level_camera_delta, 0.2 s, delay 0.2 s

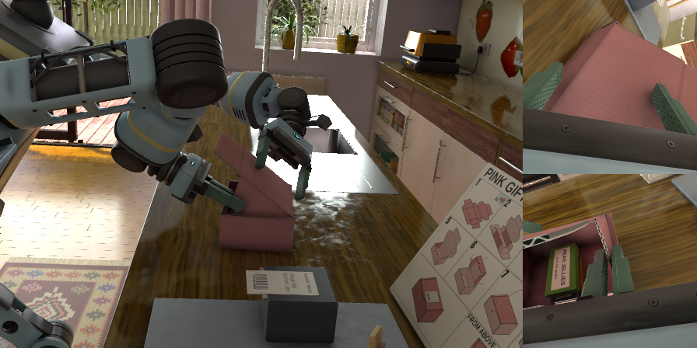R -19 390 980, 90 44 -5, -6 0 -100, 7. L 64 378 1095, -13 54 -83, -73 -62 -29, 108. Base. Camera 1270, 2 32 95, 100 -7 0

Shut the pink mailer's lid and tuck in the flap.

R459467509502500505496 L500501501500500500500 B500500500
